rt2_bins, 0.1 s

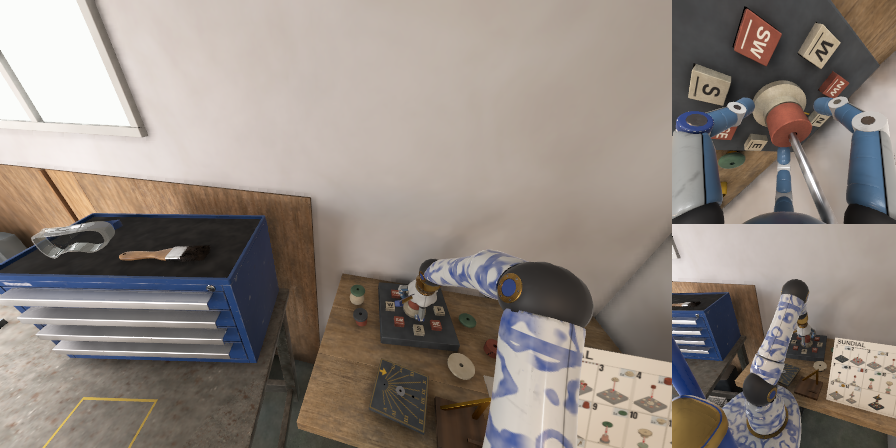R 642 23 85, 37 0 -93, 92 12 37, 76, tips 0 -46 146, 40 23 146, -41 23 147. Base. Camera 27 172 771, 82 19 -53, 23 -97 0

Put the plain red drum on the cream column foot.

0 128 128 128 128 128 128 118 128 128 128 128 128 128 128 128 128 128 128 128
